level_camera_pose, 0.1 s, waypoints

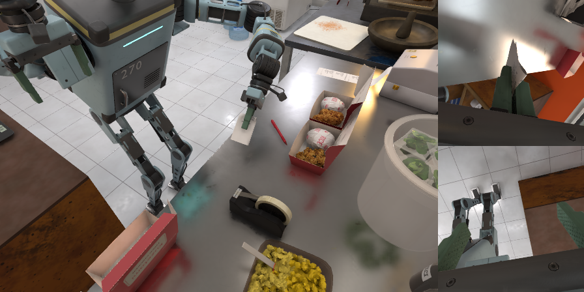R -355 301 479, 0 100 0, -58 0 -81, 110. L 66 597 641, -36 69 -63, -25 -72 -65, 2. Camera 670, -3 73 68, 100 4 0
R411575370500600500442500419110 L516649410464569437475428435002

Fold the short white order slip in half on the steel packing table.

L518654414458565437465424445000
